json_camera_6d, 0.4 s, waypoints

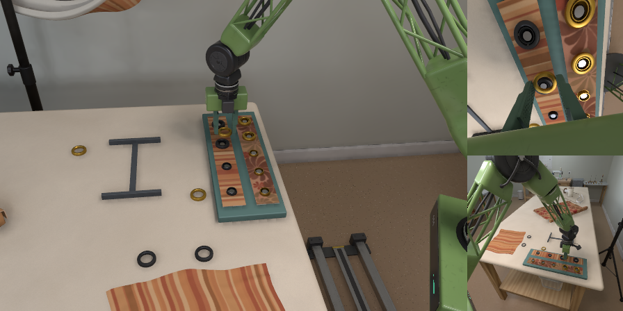R -26 -69 1253, -5 78 63, 99 -5 14, 40. Base. Camera 784, 4 -78 -62
{"arm": {"position": [-0.026, -0.069, 1.253], "rotation": [-0.137, -0.625, 0.769, 0.990, -0.051, 0.135], "gripper": 0.040}, "base": [0.000, 0.000, 0.000]}

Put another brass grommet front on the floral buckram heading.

{"arm": {"position": [0.045, -0.032, 1.216], "rotation": [-0.136, -0.622, 0.771, 0.990, -0.053, 0.131], "gripper": 0.033}, "base": [0.000, 0.000, -0.001]}
